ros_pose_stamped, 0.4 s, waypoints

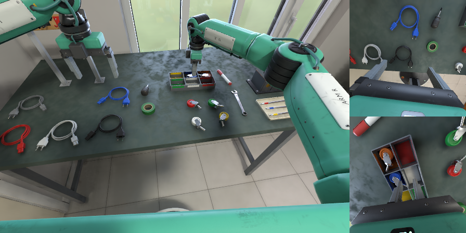R 786 -129 83, 1 -1 -100, -99 10 -1, 28. L 566 233 227, 0 0 -100, 0 -100 0, 110. Camera 133 -3 513, 64 -3 -77, -4 -100 0
right_pose: {position: {x: 0.7859, y: -0.1287, z: 0.0833}, orientation: {x: 0.670, y: -0.742, z: 0.006, w: 0.001}}
right_gripper: {position: 0.0278}
left_pose: {position: {x: 0.5657, y: 0.2334, z: 0.2268}, orientation: {x: 1.000, y: 0.000, z: -0.001, w: 0.000}}
left_gripper: {position: 0.1100}

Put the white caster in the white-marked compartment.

right_pose: {position: {x: 0.6878, y: -0.1243, z: 0.0811}, orientation: {x: 0.481, y: -0.877, z: -0.001, w: 0.000}}
left_pose: {position: {x: 0.5659, y: 0.2335, z: 0.2266}, orientation: {x: 1.000, y: 0.000, z: 0.000, w: 0.000}}
